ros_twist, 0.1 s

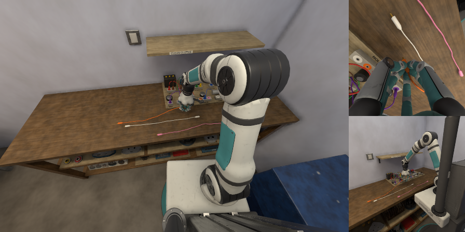R 534 95 83, 0 3 -100, -15 99 3, 6, tips 0 -13 144, 12 -3 148, 7 9 144, -6 8 145, -10 -4 148. Base. Camera 15 185 723, 58 -2 -81, -3 -100 0

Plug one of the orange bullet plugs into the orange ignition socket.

twist: {linear: {x: 0.016, y: -0.024, z: 0.036}, angular: {x: 0.08, y: -0.04, z: -0.09}}
gripper: {position: 0.000}
thumb: {thumb_x: 0.000, thumb_y: -0.009, thumb_z: 0.009}
index: {index_x: 0.014, index_y: -0.002, index_z: 0.022}
middle: {middle_x: 0.004, middle_y: 0.013, middle_z: 0.014}
ring: {ring_x: -0.008, ring_y: 0.009, ring_z: 0.014}
little: {little_x: -0.007, little_y: -0.004, little_z: 0.013}
cmd_vel: {linear: {x: 0.000, y: 0.000}, angular: {z: 0.00}}
